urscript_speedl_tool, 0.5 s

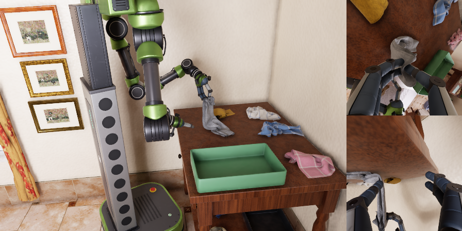R 24 718 1352, 40 56 72, -87 -1 49, 89, tips 0 -54 146, 12 52 147, -12 53 147. L 172 594 1433, 29 89 -36, 56 -46 -69, 0, tips 0 8 142, 12 -8 144, -12 -9 144. Base. Camera 1542, -2 43 90, 100 5 0

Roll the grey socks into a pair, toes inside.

speedl(in_tool([0.000, 0.000, 0.000, 0.00, 0.00, 0.00]), a=5) # right
rq_move(73) # right
set_thumb([0.000, 0.000, 0.000]) # right
set_index([0.000, 0.000, 0.000]) # right
set_middle([0.000, 0.000, 0.000]) # right
speedl(in_tool([-0.009, -0.119, 0.044, 0.10, 0.00, 0.00]), a=5) # left
rq_move(255) # left
set_thumb([0.000, 0.000, 0.000]) # left
set_index([0.000, 0.000, 0.000]) # left
set_middle([0.000, 0.000, 0.000]) # left
set_base([0.000, 0.000, 0.000])
